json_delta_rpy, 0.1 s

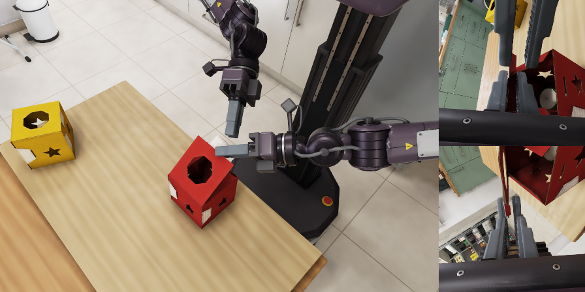R 417 8 972, 71 51 -49, -57 -1 -82, 12. L 457 22 947, 54 -76 -36, -56 0 -83, 10. Base. Camera 763 289 1495, -45 -41 -79, -72 70 5

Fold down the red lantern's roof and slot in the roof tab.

{"left": {"grip": 0.39}}
